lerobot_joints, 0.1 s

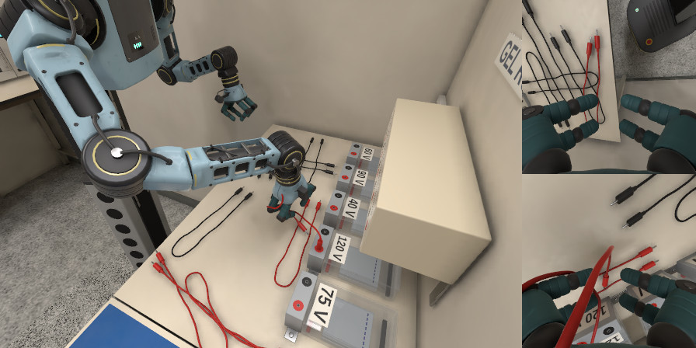R joints 36 39 -54 83 56 -69 -15, 514 -208 62, 15 19 -97, 67 70 24, 24, tips 19 -20 109, 19 20 109, -19 20 109, -19 -21 109. L joints -14 25 -20 135 16 -98 4, 332 164 132, 22 -10 -97, -84 48 -24, 24, tips 19 20 109, 19 -20 109, -19 -20 109, -19 21 109. Torso joints 883. Base. Camera 466 -704 580, -6 78 -63, 100 6 -2
{"right_j1.pos": 36.2, "right_j2.pos": 39.2, "right_j3.pos": -53.8, "right_j4.pos": 82.6, "right_j5.pos": 56.4, "right_j6.pos": -68.7, "right_j7.pos": -14.9, "right_grip.pos": 22, "right_thumb_x.pos": 18.6, "right_thumb_y.pos": -20.2, "right_thumb_z.pos": 109.1, "right_index_x.pos": 18.6, "right_index_y.pos": 20.3, "right_index_z.pos": 108.9, "right_middle_x.pos": -18.6, "right_middle_y.pos": 20.2, "right_middle_z.pos": 108.9, "right_ring_x.pos": -18.6, "right_ring_y.pos": -21.2, "right_ring_z.pos": 109.1, "left_j1.pos": -14.3, "left_j2.pos": 24.6, "left_j3.pos": -20.0, "left_j4.pos": 135.4, "left_j5.pos": 16.3, "left_j6.pos": -97.8, "left_j7.pos": 3.5, "left_grip.pos": 21, "left_thumb_x.pos": 18.6, "left_thumb_y.pos": 20.3, "left_thumb_z.pos": 109.0, "left_index_x.pos": 18.6, "left_index_y.pos": -19.8, "left_index_z.pos": 109.2, "left_middle_x.pos": -18.6, "left_middle_y.pos": -20.5, "left_middle_z.pos": 109.2, "left_ring_x.pos": -18.6, "left_ring_y.pos": 20.5, "left_ring_z.pos": 109.2, "t1.pos": 883.2, "forward.pos": 0.0, "left.pos": 0.0, "turn_left.pos": 0.0}

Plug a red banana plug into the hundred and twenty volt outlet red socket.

{"right_j1.pos": 42.2, "right_j2.pos": 29.5, "right_j3.pos": -60.0, "right_j4.pos": 68.5, "right_j5.pos": 52.1, "right_j6.pos": -76.5, "right_j7.pos": -18.1, "right_grip.pos": 23, "right_thumb_x.pos": 18.6, "right_thumb_y.pos": -21.6, "right_thumb_z.pos": 109.8, "right_index_x.pos": 18.6, "right_index_y.pos": 20.2, "right_index_z.pos": 108.9, "right_middle_x.pos": -18.6, "right_middle_y.pos": 20.3, "right_middle_z.pos": 108.8, "right_ring_x.pos": -18.6, "right_ring_y.pos": -19.7, "right_ring_z.pos": 108.8, "left_j1.pos": -14.3, "left_j2.pos": 24.7, "left_j3.pos": -20.0, "left_j4.pos": 135.4, "left_j5.pos": 16.4, "left_j6.pos": -97.7, "left_j7.pos": 3.5, "left_grip.pos": 21, "left_thumb_x.pos": 18.6, "left_thumb_y.pos": 20.4, "left_thumb_z.pos": 109.0, "left_index_x.pos": 18.6, "left_index_y.pos": -19.8, "left_index_z.pos": 109.3, "left_middle_x.pos": -18.6, "left_middle_y.pos": -20.5, "left_middle_z.pos": 109.3, "left_ring_x.pos": -18.6, "left_ring_y.pos": 20.5, "left_ring_z.pos": 109.3, "t1.pos": 883.1, "forward.pos": -0.1, "left.pos": -0.1, "turn_left.pos": 0.0}
